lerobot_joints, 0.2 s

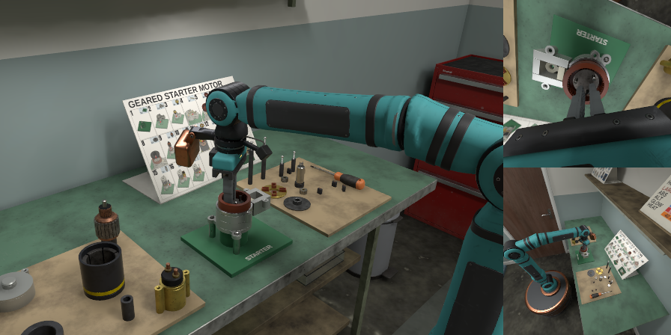R joints -2 -7 104 0 83 -19, 583 16 131, 0 -1 -100, -36 93 -1, 10. Base. Camera 8 739 654, 52 -73 -44, -80 -59 4
{"j1.pos": -1.9, "j2.pos": -7.2, "j3.pos": 104.0, "j4.pos": -0.4, "j5.pos": 83.1, "j6.pos": -19.3, "grip.pos": 9, "forward.pos": 0.0, "left.pos": 0.0, "turn_left.pos": 0.0}

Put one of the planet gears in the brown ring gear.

{"j1.pos": -1.9, "j2.pos": -7.3, "j3.pos": 100.8, "j4.pos": -0.4, "j5.pos": 86.3, "j6.pos": -19.4, "grip.pos": 9, "forward.pos": 0.0, "left.pos": -0.2, "turn_left.pos": 0.0}
